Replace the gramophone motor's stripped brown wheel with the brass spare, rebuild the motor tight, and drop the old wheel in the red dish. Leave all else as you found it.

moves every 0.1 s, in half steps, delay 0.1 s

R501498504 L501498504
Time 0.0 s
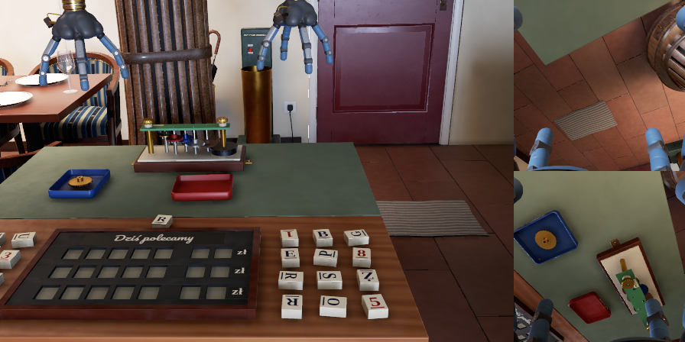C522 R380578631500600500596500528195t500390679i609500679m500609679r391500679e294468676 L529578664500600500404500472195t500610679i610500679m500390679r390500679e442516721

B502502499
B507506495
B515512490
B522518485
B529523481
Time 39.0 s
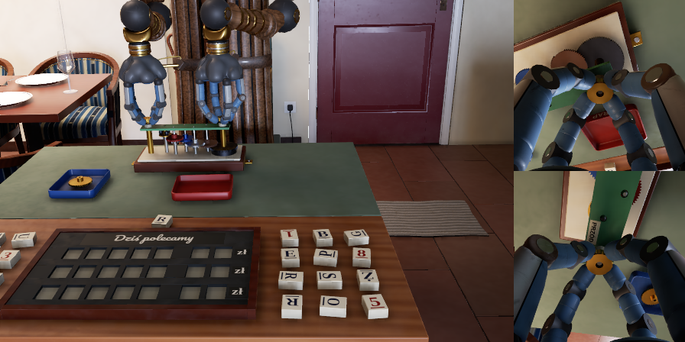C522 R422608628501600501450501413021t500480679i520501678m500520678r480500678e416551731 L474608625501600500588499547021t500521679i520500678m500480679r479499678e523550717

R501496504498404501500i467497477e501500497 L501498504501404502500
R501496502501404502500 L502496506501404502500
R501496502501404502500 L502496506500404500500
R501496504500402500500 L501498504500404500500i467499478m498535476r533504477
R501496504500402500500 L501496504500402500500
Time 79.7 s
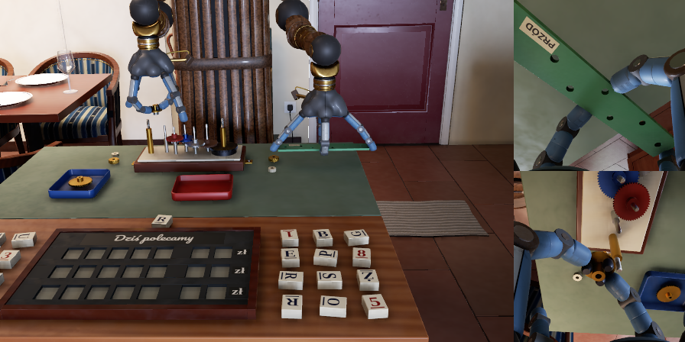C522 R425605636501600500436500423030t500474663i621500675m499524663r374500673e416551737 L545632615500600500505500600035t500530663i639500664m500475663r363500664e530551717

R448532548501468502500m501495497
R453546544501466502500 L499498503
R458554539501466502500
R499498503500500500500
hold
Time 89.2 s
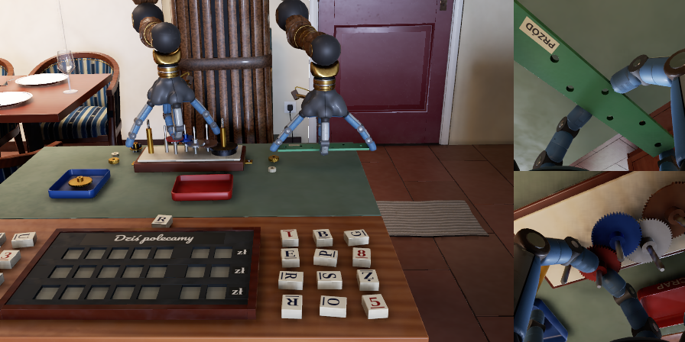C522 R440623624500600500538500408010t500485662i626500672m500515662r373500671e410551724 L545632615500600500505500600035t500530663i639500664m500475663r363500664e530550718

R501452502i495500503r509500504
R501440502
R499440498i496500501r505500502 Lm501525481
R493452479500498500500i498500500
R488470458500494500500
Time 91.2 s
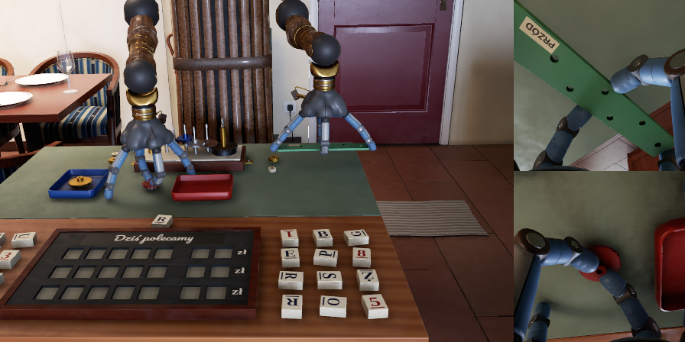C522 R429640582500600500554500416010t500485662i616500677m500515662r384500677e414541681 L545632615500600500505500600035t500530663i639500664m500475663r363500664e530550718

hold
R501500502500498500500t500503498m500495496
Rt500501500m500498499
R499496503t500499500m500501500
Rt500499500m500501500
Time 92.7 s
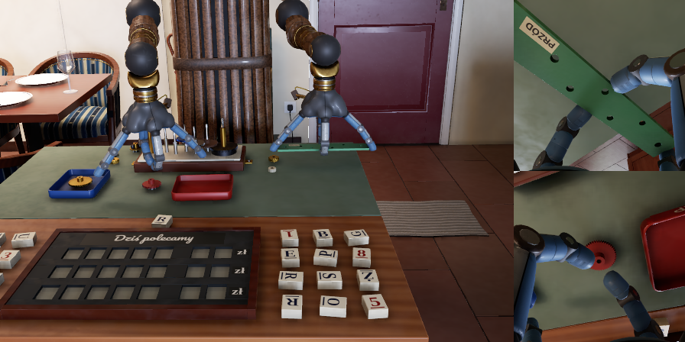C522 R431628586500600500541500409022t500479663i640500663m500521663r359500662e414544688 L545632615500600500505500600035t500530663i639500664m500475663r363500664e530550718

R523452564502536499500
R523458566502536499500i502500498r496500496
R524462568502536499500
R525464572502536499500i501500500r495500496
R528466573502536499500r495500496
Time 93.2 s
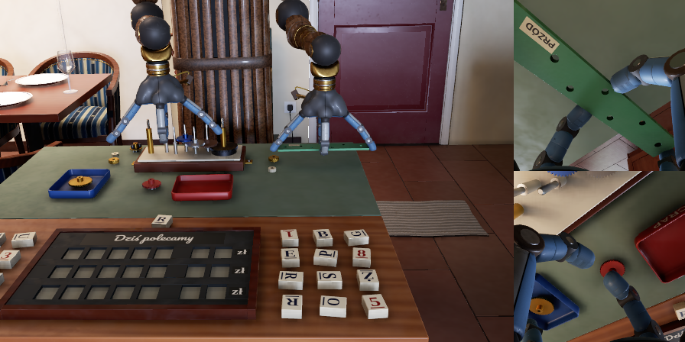C522 R438616604500600499509499400022t500479663i645500658m500521663r358500661e413549704 L545632615500600500505500600035t500530663i639500664m500475663r363500664e530550718

R528470573502536499500r495500496
R526476574502536499500r498500498
R526482574502536499500
R525500570502534499500
R521518560502532499500
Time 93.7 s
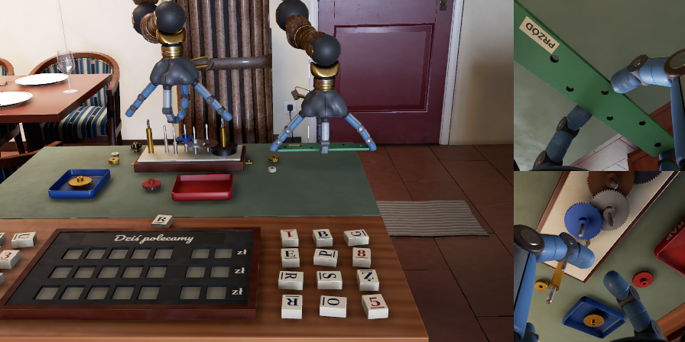C522 R445609623500600499475499403022t500479663i646500658m500521663r354500657e411551720 L545632615500600500505500600035t500530663i639500664m500475663r363500664e530550718

R512534536500520500500
R504544511
R499548503
R498544501
R498536501
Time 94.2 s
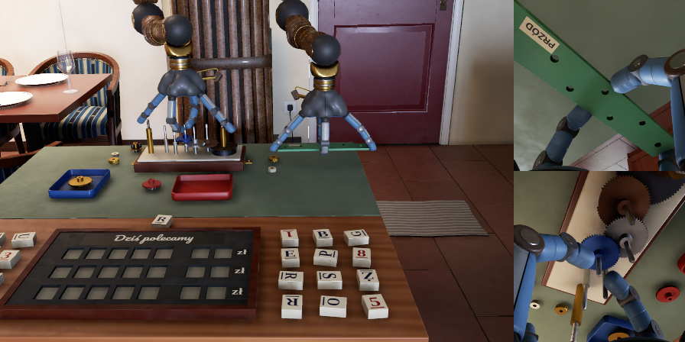C522 R447620629500600500463500407022t500479663i646500658m500521663r354500657e410551727 L545632615500600500505500600035t500530663i639500664m500475663r363500664e530550718

R499524503
R499512503
hold
hold
Rt500505500m500495500
R499502503500498500500
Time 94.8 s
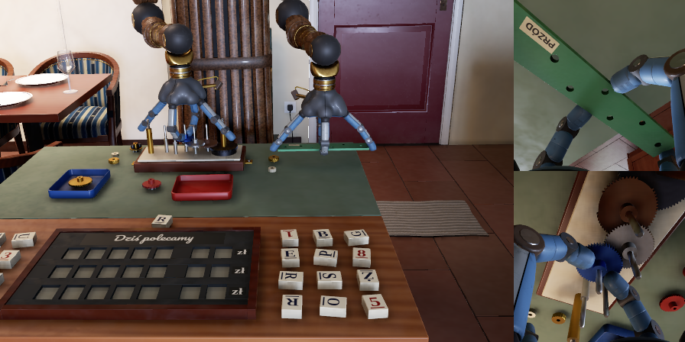C522 R447625629500600500463500407022t500479663i646500658m500521663r354500657e409551727 L545632615500600500505500600035t500530663i639500664m500475663r363500664e530550718

Rt500505500
R499502503500500500500t500505500m500495500
Rt500500499m500499499r501500501
Rt500502498i498500502m500496497r504500503
Rt500503497i493500506m500493495r507500506
R498500501500502500500t500504497i490500508r508500506
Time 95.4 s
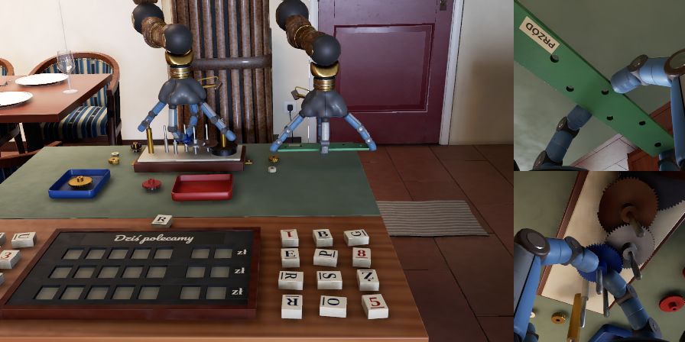C522 R447625629500600500464500407012t500485662i646500658m500516662r355500658e409551727 L545632615500600500505500600035t500530663i639500664m500475663r363500664e530550718

Ri491500507r508500506
R501500502i492500506r508500506
Ri492500506r508500505
Rt500504498i492500505r508500505
Ri492500505r508500505
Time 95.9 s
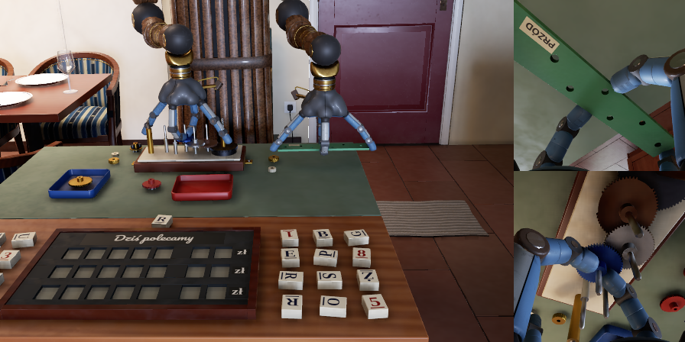C522 R447625629500600500463500407010t500485662i633500668m500515662r367500667e410551727 L545632615500600500505500600035t500530663i639500664m500475663r363500664e530550718

Rr508500505
R499498503i494500503r508500505
R499482503i494500503r509500504
R498464501r508500504 Lt500485490m499525481
R498452501t500505497i495500502m500493496r506500503
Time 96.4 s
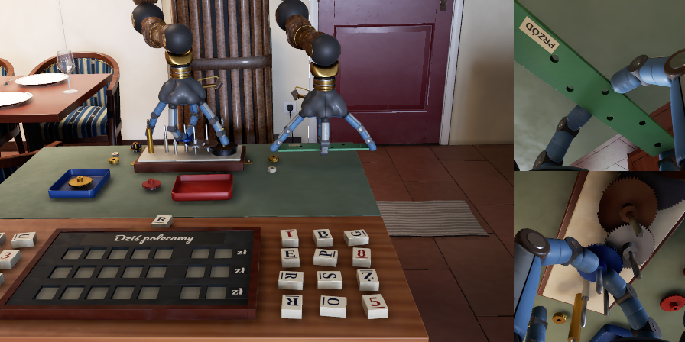C522 R447624630500600500463500407010t500485662i623500674m500515662r379500674e409551727 L545632615500600500505500600035t500530663i639500664m500475663r363500664e530550718

R499448503
R501448502i496500502
R496450501
R480450502500502500500
R457452503500506500500
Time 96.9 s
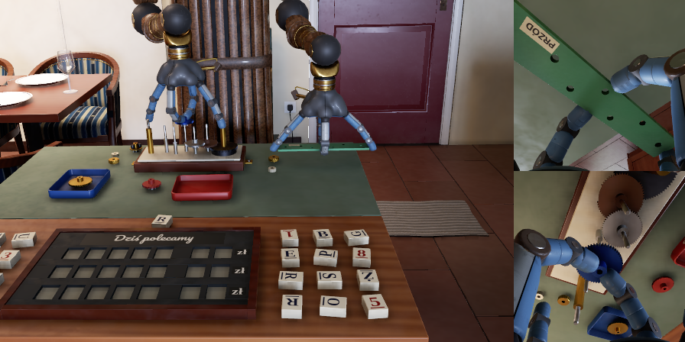C522 R447611629500600500463500407010t500485662i617500676m500515662r384500677e410551727 L545632615500600500505500600035t500530663i639500664m500475663r363500664e530550718

R433466507502510499500
R415482509502512499500
R400492509500512500500
R394498509501512502500
R394512509501512502500
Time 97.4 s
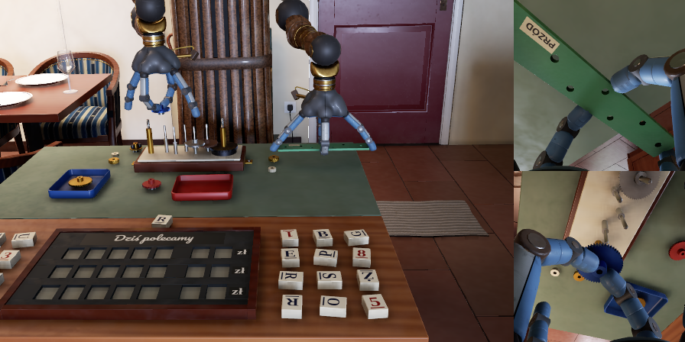C522 R428603631501600500455500411010t500485662i617500677m500515662r384500677e407551732 L545632615500600500505500600035t500530663i639500664m500475663r363500664e530550718

R397526508501512502500
R402540508501512502500
R408552507498512501500
R412560507498512501500
R415564509501512502500
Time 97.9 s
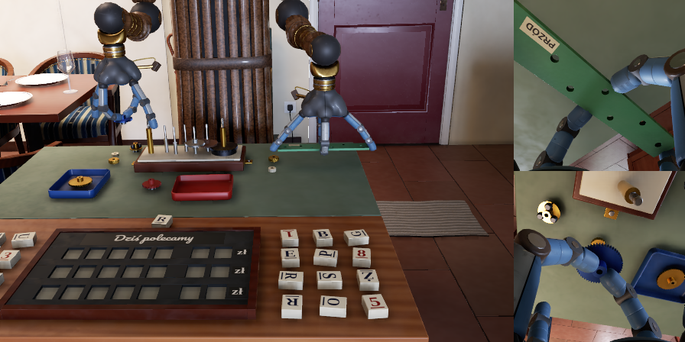C522 R401612632501600500445501416010t500485662i617500677m500515662r384500677e406551736 L545632615500600500505500600035t500530663i639500664m500475663r363500664e530550718

R416566508501512502500
R420568507499512503500
R433572507499512503500
R451572505498512501500
R473554502
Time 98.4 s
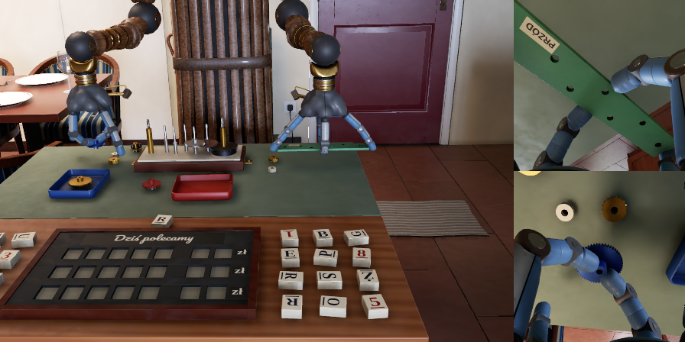C522 R379631634501600501436501423010t500485662i617500677m500515662r384500677e406551734 L545632615500600500505500600035t500530663i639500664m500475663r363500664e530550718

R492534502
R501516502499500503500
R503504501
hold
hold
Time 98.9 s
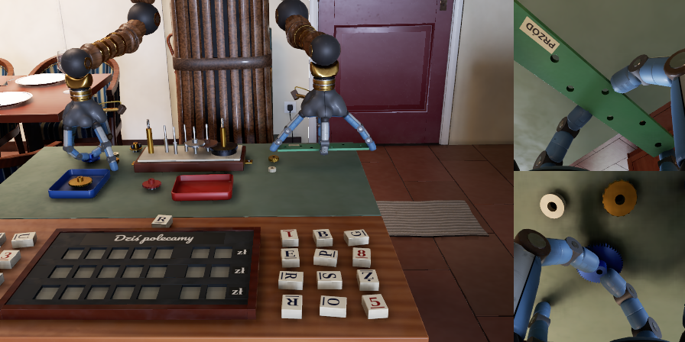C522 R375640634500600500434500425010t500485662i617500677m500515662r384500677e405551732 L545632615500600500505500600035t500530663i639500664m500475663r363500664e530550718

R501500502500498500500t500503498i499500500m500494496
Rt500501500m500498499
R501498502t500499500i501500500m500501500
R501496502t500499500i501500500m500502500
Rt500498500m500502500
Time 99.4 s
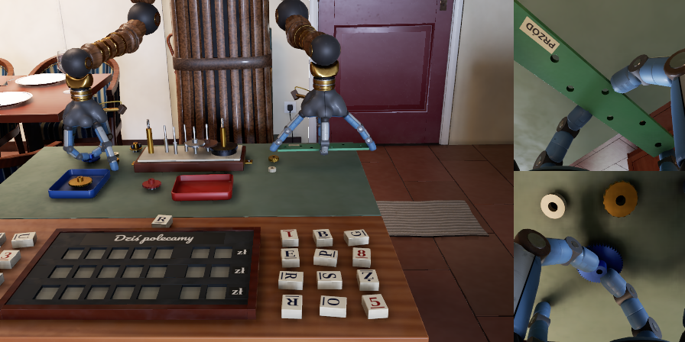C522 R375640634500600500434500425011t500485663i616500677m500516663r384500677e405551732 L545632615500600500505500600035t500530663i639500664m500475663r363500664e530550718

Rt500498499m500502499
Rt500496500m500503500
R501496502t500497500i507500497r493500497
R501482502500502500500i516500491r483500491
R504466501t500499500i517500490m500501500r483500490 Lm501525481
R524446496500498500500i514500491m500501500r484500490
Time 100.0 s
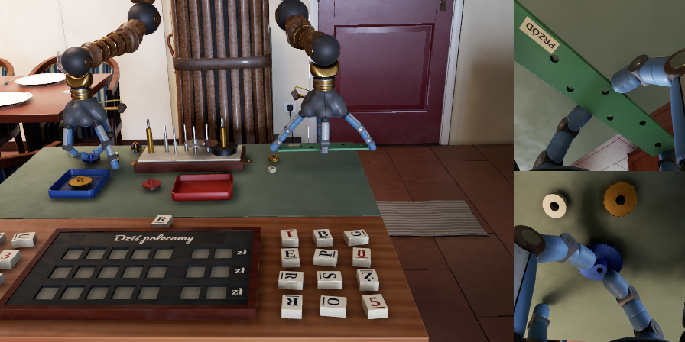C522 R375638634500600500434500425020t500480663i623500674m500520663r378500675e405551732 L545632615500600500505500600035t500530663i639500664m500475663r363500664e530550718

R547434495500494500500i512500491r485500489
R569432493500492500500i510500492r487500490
R585436490500490500500i508500493
R593440489500490500500i506500495
R596442490502492499500r498500498
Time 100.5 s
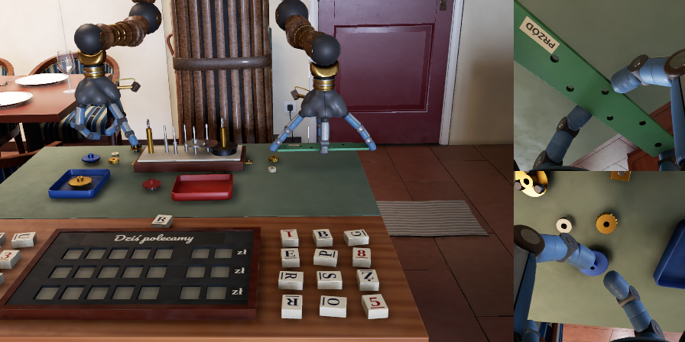C522 R389622632500600500438499422021t500480663i642500661m500521663r356500659e406551735 L545632615500600500505500600035t500530663i639500664m500475663r363500664e530550718

R598448490502492499500i502500498
R599454487499492498500
R603464488499490498500
R607472487501490497500i503500497
R609484486501492497500
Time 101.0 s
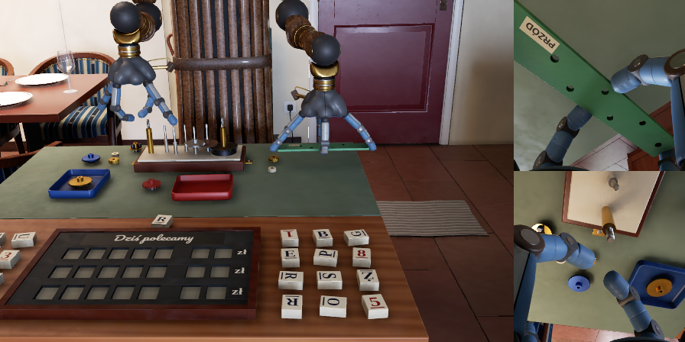C522 R416609629499600499444499417021t500480663i643500660m500521663r354500658e407551732 L545632615500600500505500600035t500530663i639500664m500475663r363500664e530550718

R607494487499492498500
R601500488500492500500
R596506490500492500500
R585518491499492498500
R569532493499492496500
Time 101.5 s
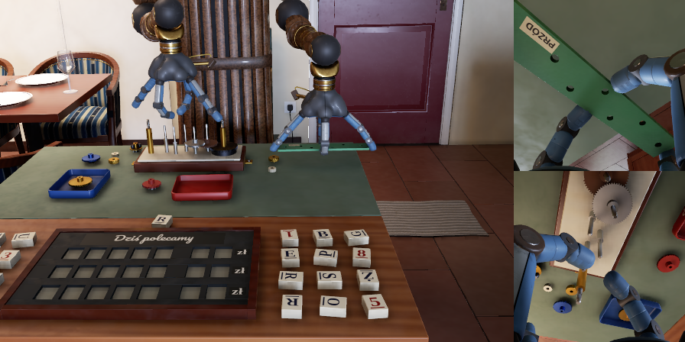C522 R445607625499600500451499413021t500480663i644500660m500521663r354500658e411551722 L545632615500600500505500600035t500530663i639500664m500475663r363500664e530550718

R539546496
R511552501
R497552503499500498500
R497550503
R498542501
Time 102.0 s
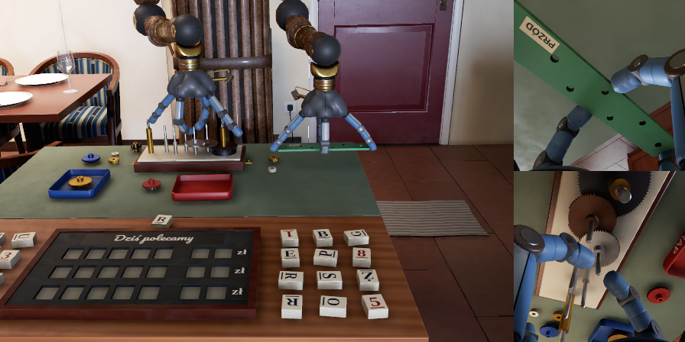C522 R455620624500600500454500411021t500480663i644500660m500521663r354500658e412551719 L545632615500600500505500600035t500530663i639500664m500475663r363500664e530550718

R498532501
R499516503
hold
hold
R499500503
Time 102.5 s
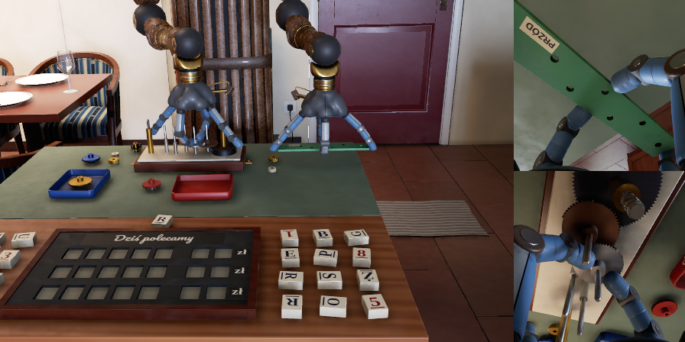C522 R455627624500600500454500411021t500480662i644500660m500520663r354500658e412551719 L545632615500600500505500600035t500530663i639500664m500475663r363500664e530550718

Rt500502500i502500498m500498500
Rt500504500m500495500
Rt500504500
Rt500504500i503500497m500496500
Rt500502501m500496501
Rt500500499m500499500
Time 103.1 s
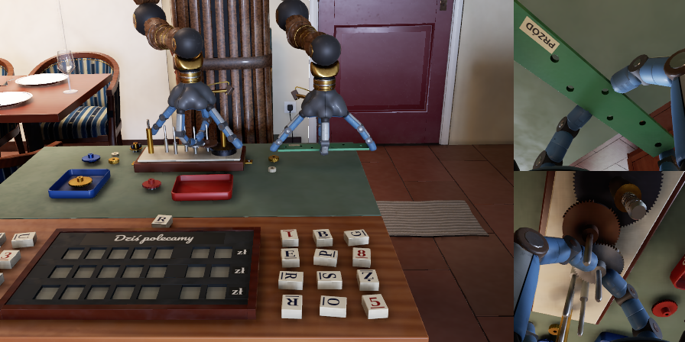C522 R455627624500600500454500411012t500484663i642500661m500516663r354500658e412551719 L545632615500600500505500600035t500530663i639500664m500475663r363500664e530550718

Rt500502498i502500498m500497497r503500502
Rt500504497i498500501m500494495r508500506
Rt500505497i494500505m500493495r508500506
Ri493500505r508500506
Ri495500504r508500506
Ri495500503r508500505
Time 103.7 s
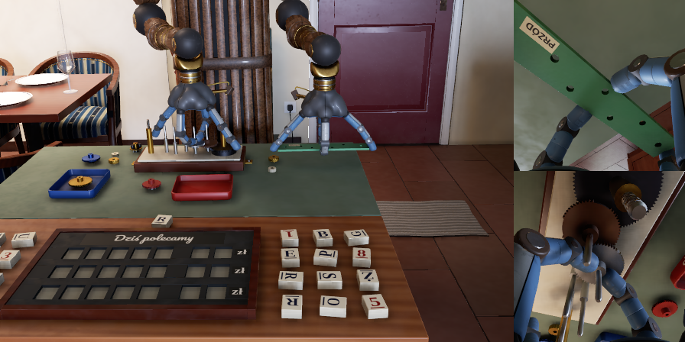C522 R455627624500600500454500411010t500485662i635500667m500515662r362500664e412551719 L545632615500600500505500600035t500530663i639500664m500475663r363500664e530550718

Ri494500504r508500505
R499496503r508500505
R499478503i494500503r507500504
R498458501r507500504
R498446501i496500502r507500504
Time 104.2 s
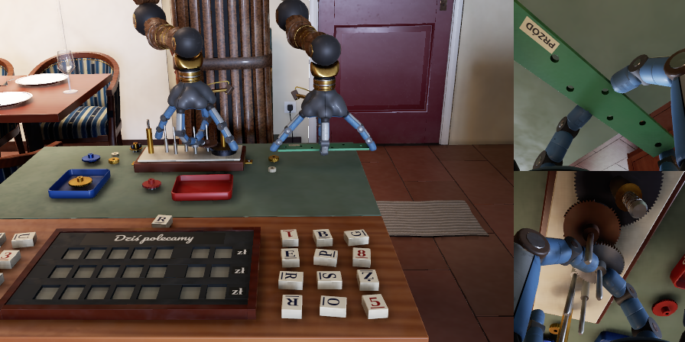C522 R454625624500600500454500411010t500485662i627500672m500515662r374500671e412551719 L545632615500600500505500600035t500530663i639500664m500475663r363500664e530550718

R499444503i495500503
R499444503i494500503r505500503
R496444499i495500502r505500503
R481448485500508500500
R463456470500514500500i497500501
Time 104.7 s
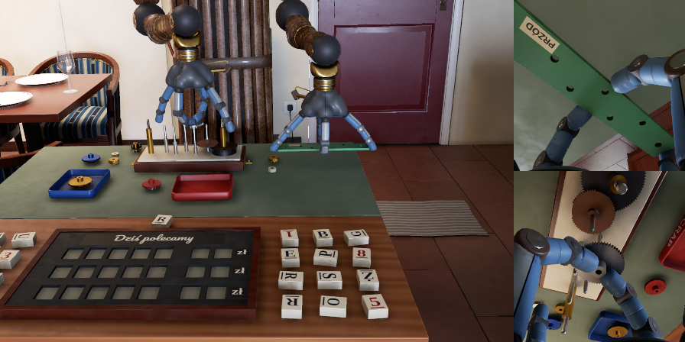C522 R454611624500600500454500411010t500485662i619500676m500515662r382500676e412551719 L545632615500600500505500600035t500530663i639500664m500475663r363500664e530550718

R447470458502516499500
R436484451503518501500
R427500444501520502500
R422514441498520501500
R425530444500520500500
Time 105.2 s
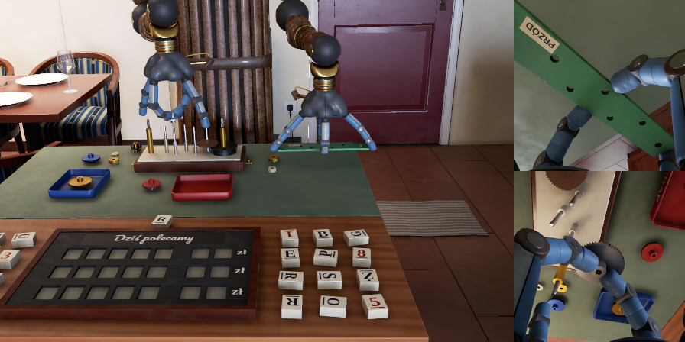C522 R440605612500600500441500420010t500485662i616500677m500515662r384500677e412550711 L545632615500600500505500600035t500530663i639500664m500475663r363500664e530550718

R428544447500522500500
R436558451498522501500
R442566456498522501500
R445572459498522501500
R447574460496520501500
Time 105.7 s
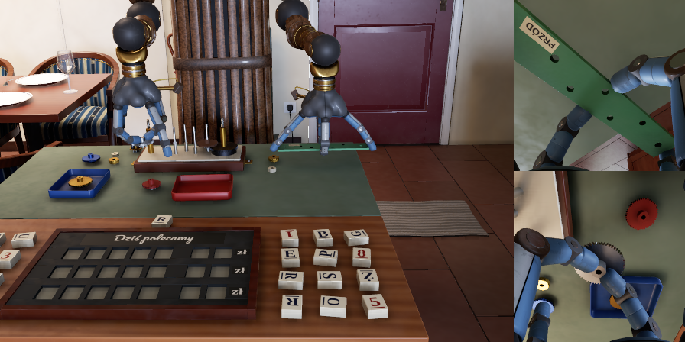C522 R421618597500600501425501433010t500485662i616500677m500515662r384500677e411548700 L545632615500600500505500600035t500530663i639500664m500475663r363500664e530550718

R456574468496518501500
R467572477498518501500
R484556488
R495536497496504501500
R501516504
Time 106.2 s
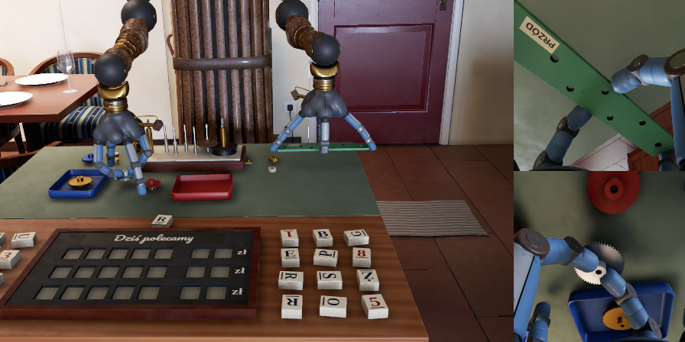C522 R411637589501600501416501446010t500485662i616500677m500515662r384500677e410545690 L545632615500600500505500600035t500530663i639500664m500475663r363500664e530550718

R501504504
hold
hold
R501500502500498500500m500495497
Rt500501499m500498499
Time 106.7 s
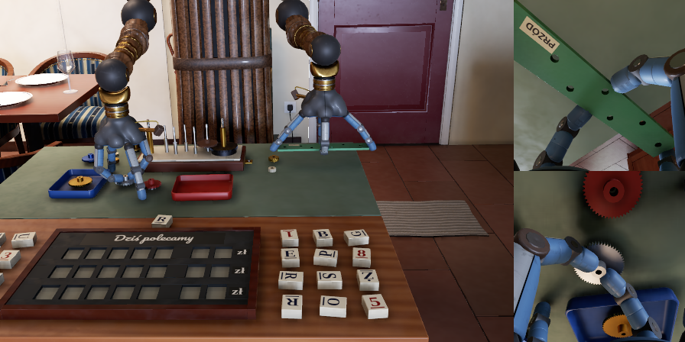C522 R411640589500600500415500447010t500485662i616500677m500515662r384500677e410545691 L545632615500600500505500600035t500530663i639500664m500475663r363500664e530550718

R499498503t500499500m500501500
R499496503t500498500
Rt500498500m500502500
Rt500498500m500502500
Rt500497500m500503500
R501496502i507500497m500503500r493500497
